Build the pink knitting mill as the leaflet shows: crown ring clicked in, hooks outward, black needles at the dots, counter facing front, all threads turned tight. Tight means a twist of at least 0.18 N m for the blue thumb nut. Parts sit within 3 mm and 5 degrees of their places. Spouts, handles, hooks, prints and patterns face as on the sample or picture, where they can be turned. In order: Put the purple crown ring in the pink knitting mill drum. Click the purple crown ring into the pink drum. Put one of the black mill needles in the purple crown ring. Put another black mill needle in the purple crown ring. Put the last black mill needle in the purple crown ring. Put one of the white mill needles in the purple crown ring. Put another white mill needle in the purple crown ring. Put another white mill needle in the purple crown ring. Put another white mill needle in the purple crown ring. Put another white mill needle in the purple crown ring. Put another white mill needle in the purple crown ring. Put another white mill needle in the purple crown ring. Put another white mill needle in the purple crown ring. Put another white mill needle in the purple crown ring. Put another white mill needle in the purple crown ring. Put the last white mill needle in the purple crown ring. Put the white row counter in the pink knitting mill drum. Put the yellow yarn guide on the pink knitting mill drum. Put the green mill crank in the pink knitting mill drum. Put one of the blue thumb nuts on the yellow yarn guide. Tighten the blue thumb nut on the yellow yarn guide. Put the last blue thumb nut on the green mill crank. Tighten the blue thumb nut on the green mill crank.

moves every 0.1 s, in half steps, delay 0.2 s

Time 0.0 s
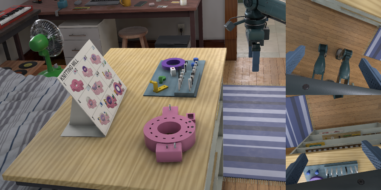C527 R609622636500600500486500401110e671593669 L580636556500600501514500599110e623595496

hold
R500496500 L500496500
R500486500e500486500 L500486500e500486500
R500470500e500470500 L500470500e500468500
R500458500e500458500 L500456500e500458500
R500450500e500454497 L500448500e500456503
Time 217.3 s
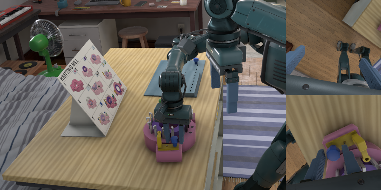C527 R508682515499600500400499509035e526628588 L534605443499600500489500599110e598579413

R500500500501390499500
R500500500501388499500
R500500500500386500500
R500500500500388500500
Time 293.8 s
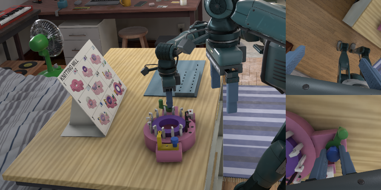C527 R507682578499600500499500600023e546635642 L534605443499600500489500599110e598578413

hold
R500500500500502500513
hold
hold
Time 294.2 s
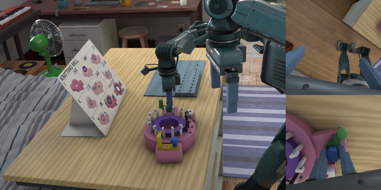C527 R507682578499600500500500600023e546635642 L534605443499600500489500599110e598578413

hold
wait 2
R500488500500500500534
R501474501
R501450501
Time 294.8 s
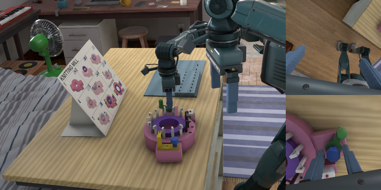C527 R507682578500600500501500600036e546635642 L534605443499600500489500599110e598578413

R500432508
R491424525
R484428542e510458519
R477434552e514448523
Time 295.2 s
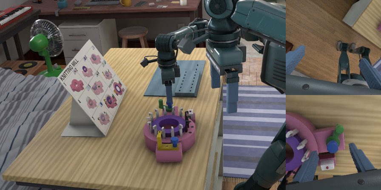C527 R507670579499600500501500600070e546630643 L534605443499600500489500599110e598578413

R479446551e512462516
R484462536e509478511
R488476522e508482510
R495488512
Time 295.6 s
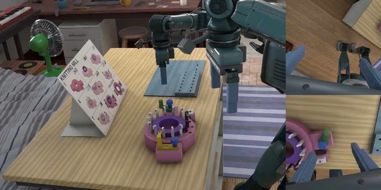C527 R503658589500600500501500600070e548623646 L534605443499600500489500599110e598578413

hold
hold
hold
hold
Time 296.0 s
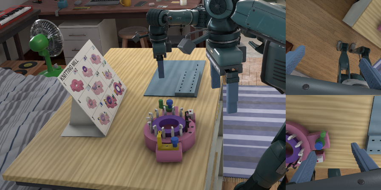C527 R502654592500600500501500600070e549620647 L534605443499600500489500599110e598578413

hold
hold
hold
hold
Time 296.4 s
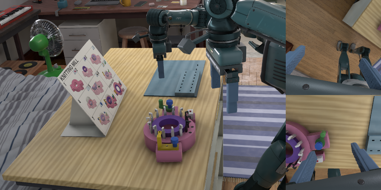C527 R502655592499600500501500600070e549620647 L534605443499600500489500599110e598578413

hold
hold
hold
hold
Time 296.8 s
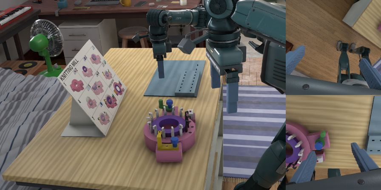C527 R502655592499600500501500600070e549620647 L534605443499600500489500599110e598578413

done
